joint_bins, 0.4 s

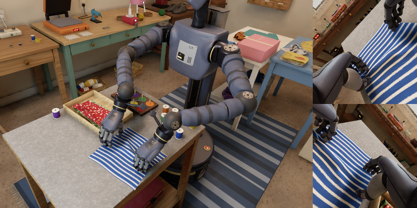R joints 81 -4 -89 49 55 -58 47, 694 90 807, 0 0 -100, 97 25 0, 59, tips 15 10 124, 21 84 126, 4 84 126, -12 84 122, -27 87 109. L joints 77 46 -85 78 65 -49 28, 683 266 794, 2 0 -100, -98 19 -2, 18, tips 15 -33 123, 21 -65 125, 4 -67 125, -13 -61 122, -28 -63 109. Torso joints 573. Base. Camera 1101 669 1525, -61 -53 -59, -69 72 7

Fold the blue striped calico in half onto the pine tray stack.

127 126 129 122 129 130 125 158 128 128 128 128 128 128 128 128 128 128 128 128 128 128 128 128 128 128 128 128 128 128 57 128 128 128 128 128 128 128 128 128 128 128 128 128 128 128 128 128 128 128
